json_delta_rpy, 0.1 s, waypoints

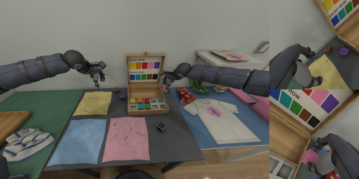R 659 -176 943, 0 0 -100, 99 11 0, 31, tips 15 24 124, 23 70 125, 6 70 125, -10 43 56, -22 42 51. L 559 259 1022, 0 0 -100, -100 0 0, 51, tips 15 -14 124, 24 -80 126, 7 -81 125, -10 -40 65, -21 -39 59. Base. Head 5 42. Camera 133 7 1368, 74 7 -67, 9 -100 0

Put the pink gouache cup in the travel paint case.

{"right": {"position": {"x": -43.5, "y": 50.3, "z": -0.5}, "rotation": {"roll": 0.0, "pitch": 0.0, "yaw": -1.6}, "grip": 0.18, "thumb": {"thumb_x": 1.4, "thumb_y": 12.9, "thumb_z": -3.0}, "index": {"index_x": -0.2, "index_y": -6.1, "index_z": -1.6}, "middle": {"middle_x": -0.6, "middle_y": -6.3, "middle_z": -1.5}, "ring": {"ring_x": -0.1, "ring_y": 0.3, "ring_z": -0.2}, "little": {"little_x": 0.3, "little_y": 0.0, "little_z": 0.0}}, "left": {"position": {"x": 0.0, "y": 0.1, "z": 0.2}, "rotation": {"roll": -0.2, "pitch": 0.1, "yaw": -0.2}, "thumb": {"thumb_x": 0.1, "thumb_y": 0.2, "thumb_z": 0.0}, "index": {"index_x": 0.0, "index_y": 0.2, "index_z": 0.0}, "middle": {"middle_x": 0.0, "middle_y": 0.6, "middle_z": 0.9}, "ring": {"ring_x": 0.0, "ring_y": 0.0, "ring_z": -0.1}, "little": {"little_x": 0.2, "little_y": 0.0, "little_z": 0.0}}, "head": {"pan": 1.0, "tilt": 0.0}}
